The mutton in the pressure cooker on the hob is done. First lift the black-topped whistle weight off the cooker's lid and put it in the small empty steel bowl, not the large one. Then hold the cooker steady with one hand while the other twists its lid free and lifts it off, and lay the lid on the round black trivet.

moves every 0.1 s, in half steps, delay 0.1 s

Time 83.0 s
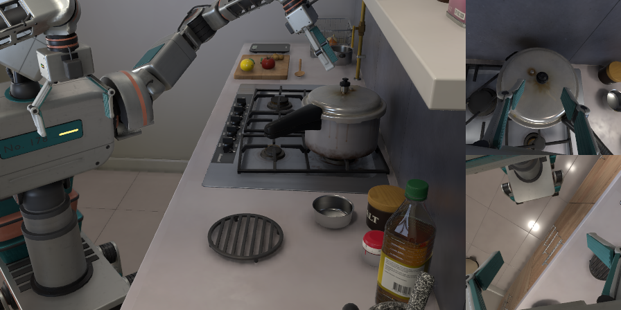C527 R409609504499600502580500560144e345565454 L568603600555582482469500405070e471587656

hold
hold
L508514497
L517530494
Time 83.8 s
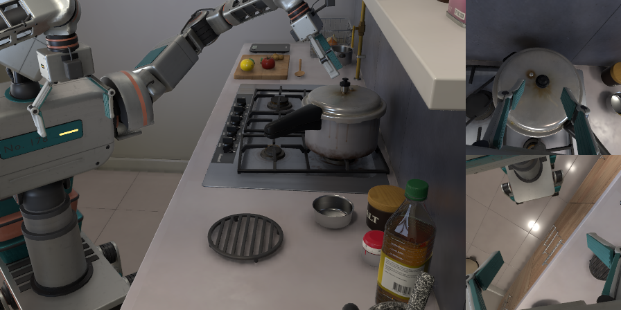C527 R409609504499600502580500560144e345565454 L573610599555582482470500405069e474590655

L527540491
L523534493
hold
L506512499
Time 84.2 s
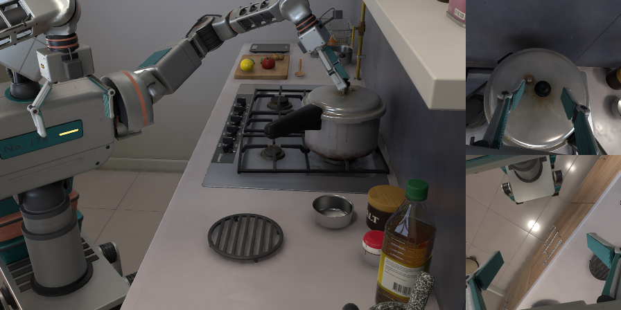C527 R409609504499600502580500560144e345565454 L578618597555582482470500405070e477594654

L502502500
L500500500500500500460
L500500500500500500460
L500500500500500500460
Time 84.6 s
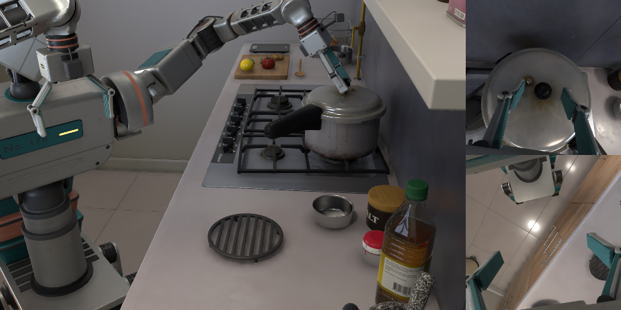C527 R409609504499600502580500560144e345565454 L578619597555582482470500405069e478595654

L500500500500500500460
L500498500500500500471
hold
hold
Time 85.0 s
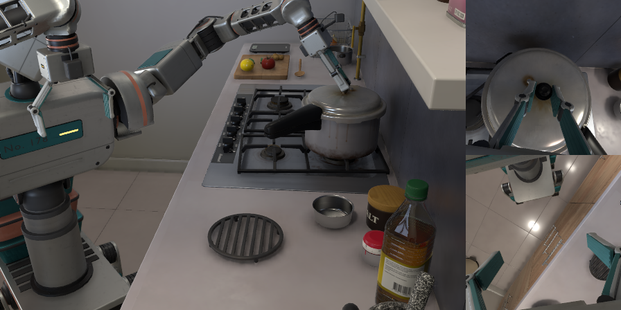C527 R409609504499600502580500560144e345565454 L579619597555582482470500405028e478595654

hold
L500486500
L498470498
L497454492
L493446477
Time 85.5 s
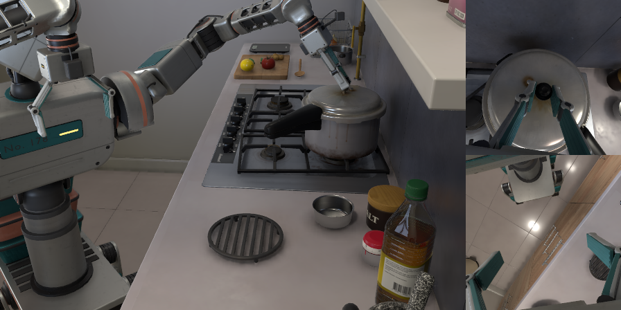C527 R410609504499600502580500560144e345565454 L579617597555582483470500405028e478594654

L484450446498502500500
L478460419500504498500
L472480398500508498500e517478464
L468498383498512500500
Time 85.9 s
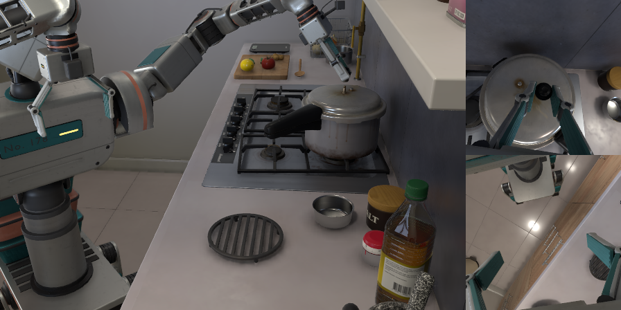C527 R409609504499600502580500560144e345565454 L577609590555582482469500405028e479587649

L466512379498512500500
L467520377498514500500
L466526379498514500500
L466532381498514500500
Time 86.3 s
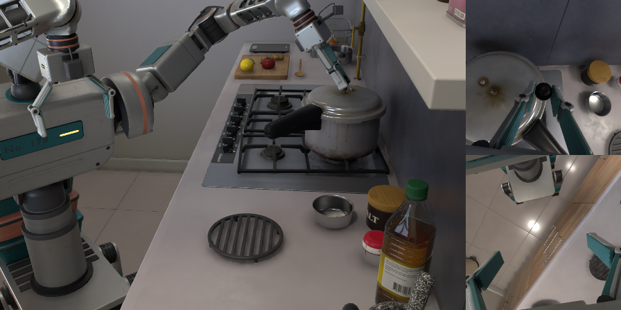C527 R410609504499600502580500560144e345565454 L571610570554582479463501407028e482584642

L468544383498512500500
L469554387498512500500
L471562392498510500500
L470568396498510500500
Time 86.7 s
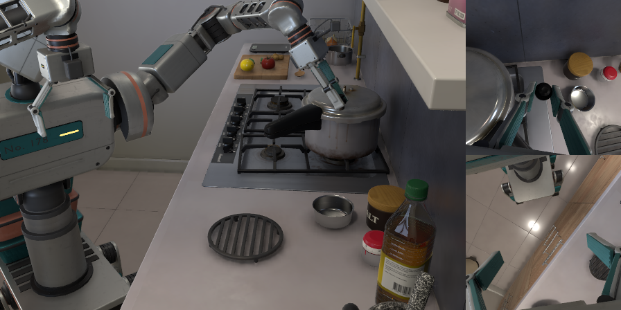C527 R410609504499600502580500560144e345565454 L565616549552582476457501410028e486582634

L472574398498510500500
L472578400498510500500
L474578402498510500500e531508445
L473578404498510500500e531508441
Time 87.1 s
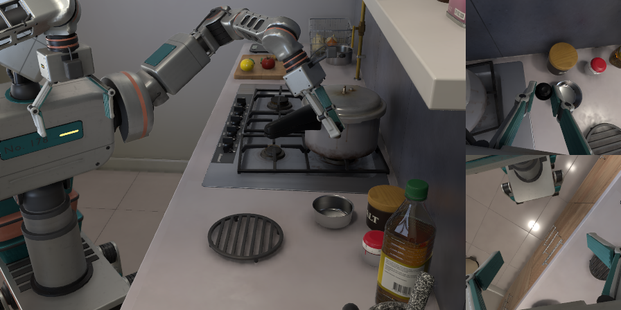C527 R409609504499600502580500560144e345565454 L561629531551582473452501412028e491581625

L475574408498508500500e528506439
L476566416498508500500
L482552435
L488538452498506500500
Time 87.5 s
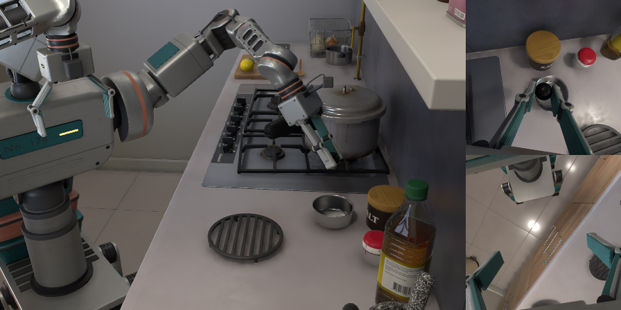C527 R409609504499600502580500560144e345565454 L556642515549582470448501415028e495581614

L493520475
hold
hold
hold
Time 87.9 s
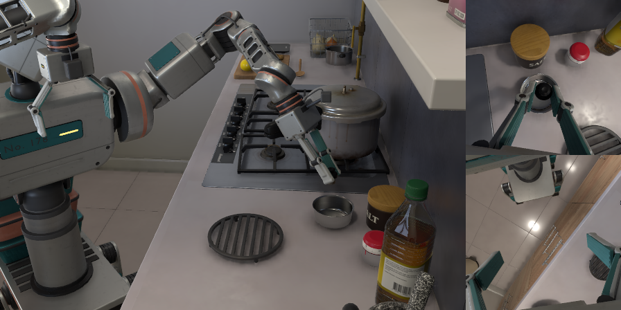C527 R410609504499600502580500560144e345565454 L554646509549582469446500416028e497582609

hold
L502512498
L505526495
L509548491
L511562489
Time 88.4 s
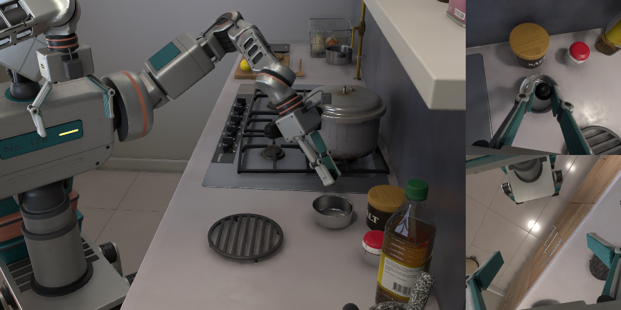C527 R409609504499600502580500560144e345565454 L555648509549581468446500416028e497582609

L513570490
L511570489
L509560491
L507550495
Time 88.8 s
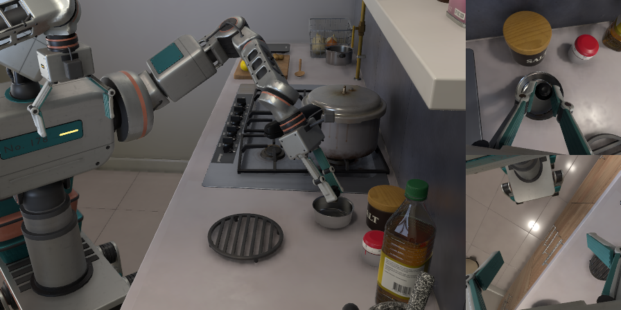C527 R410609504499600502580500560144e345565454 L557659507549582469446500416028e500586606

L502540498
L500536500
L500534500
L500530500
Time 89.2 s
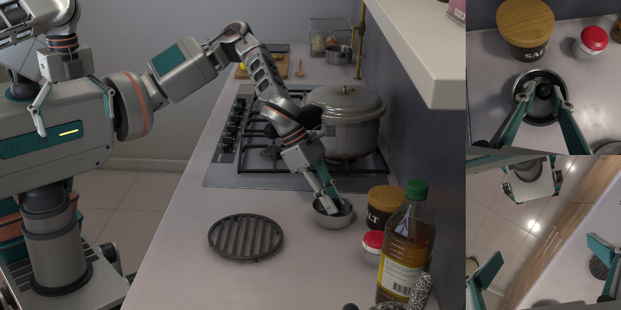C527 R409609504499600502580500560144e345565454 L557667506549581469446500416028e502589604

L500520500
L500510500500500500510
L500502500500500500509
L500500500
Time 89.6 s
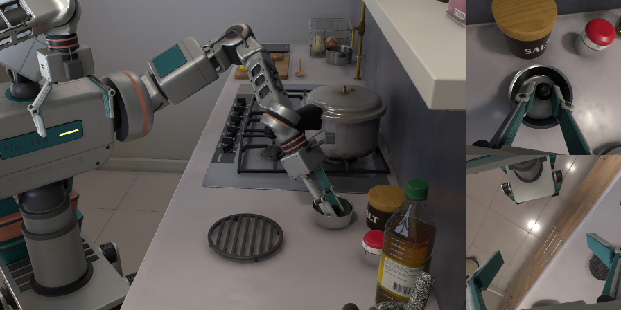C527 R410609504499600502580500560144e345565454 L558671506549581469446500416028e502590603

hold
hold
hold
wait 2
R513506506508506499460 L496484501
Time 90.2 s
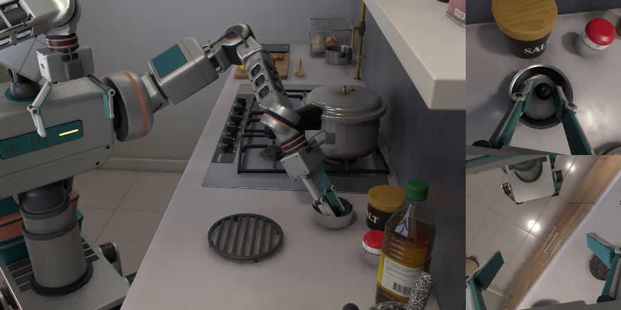C527 R409609504499600502580500560144e345565454 L558671506549581469446500416038e502590603

R531512514516512498460 L493466505
R558522523531522496460 L487446508
R579532532545532495460 L484434512502498502500e485480522
R600540540557540493460 L484422516501490506500
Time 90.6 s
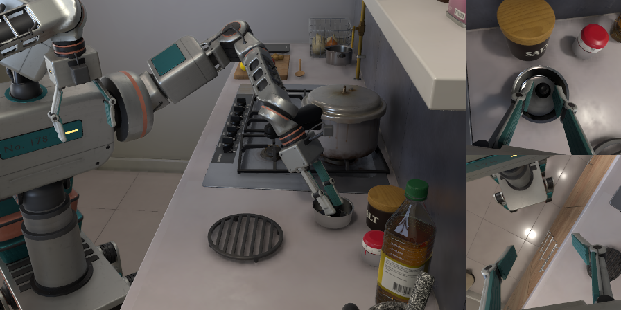C527 R416612507501599513584492553104e348569451 L556665507549581468446500416038e501588605

R611544544563546494463 L487410523501482512500
R619544547565548492500 L488392533500470518500
R621542549568550490500 L487378543499460522500
R621544549568550490500 L484368550501452526500
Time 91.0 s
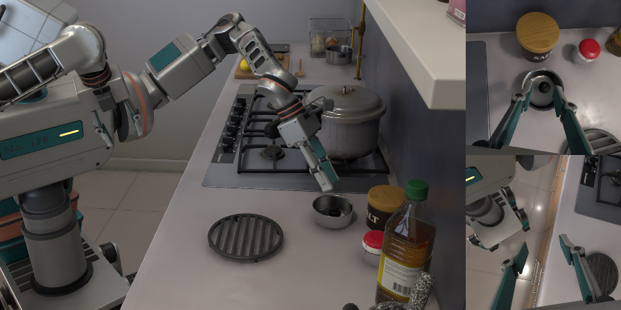C527 R432618513510590542593477527061e359589443 L554652511547584473454497411037e498583608

R615542544566548490500 L482376552501450528500
R583530532547534494500e511586479 L485412537500464520500
Re490516487 L491454521
Re477460493
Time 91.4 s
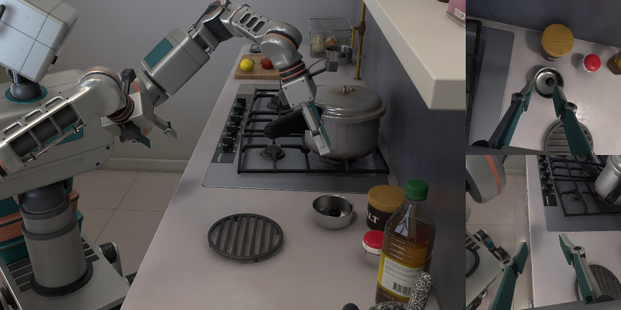C527 R451626521528569566595469492061e365611437 L552631519540590483479491403037e491573607

Re472444497
Re473438503
R516504504508506497500e482460502 L499490512501492504532e498498500
R552518518529522495500e499520492 L488458545500472516500
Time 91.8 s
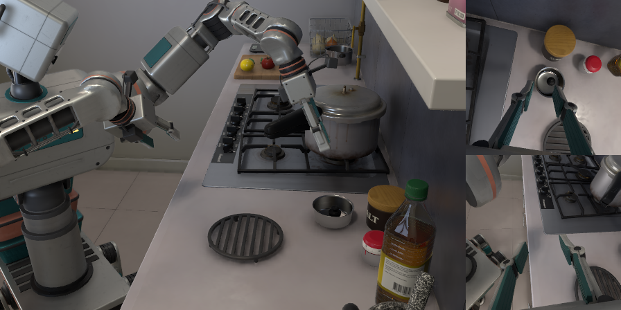C527 R453626521531566568594469488061e361603437 L551629520539591485483491402038e490572606

R591534533549536494500e520580488 L478434580501454526500
R614542540563544494500e533616492 L471432607500440534500
R622540543568548490500e536626500 L465444625500436536500
R622540543568550490500 L459466638500436536500
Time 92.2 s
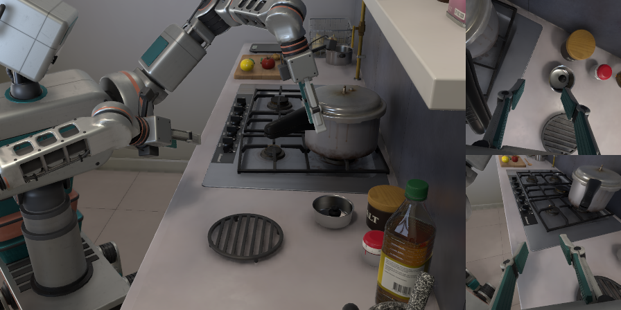C527 R468631527547545576588473461061e364611436 L548620534528596494510490401070e487569609

R623542545568550490500 L461482638500438534500
R625542548563548492500 L462492632500444532500
R622540553555540493500 L466496615501450528500
R616532557541530493500 L473498589501462524500
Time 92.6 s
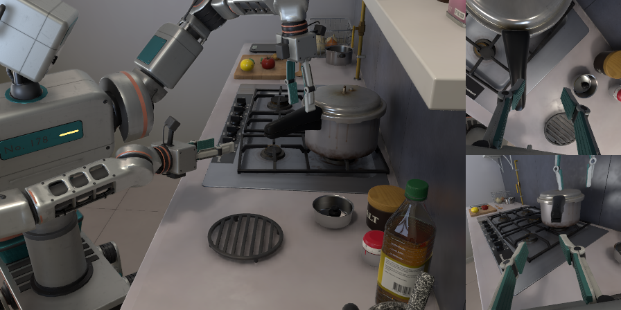C527 R489639534569514571572491431061e372631441 L541616556510600499545494411069e482568619

R602526557527520495500 L483500560502474516500
R581520546 L492500533503486510500
R554512535
R528506520502504498500 L498500504
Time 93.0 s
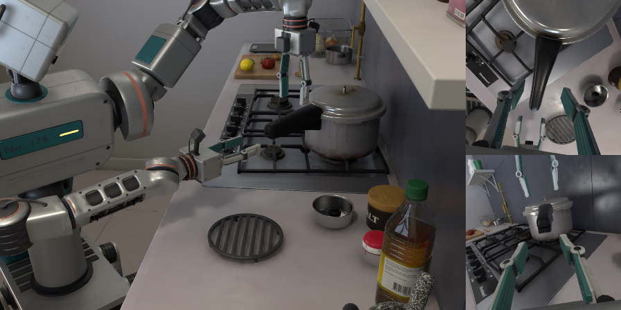C527 R504643543577502564564500423061e383643456 L538616566501600499558499419070e479568625

hold
R504502500500502500500
L500500500
hold
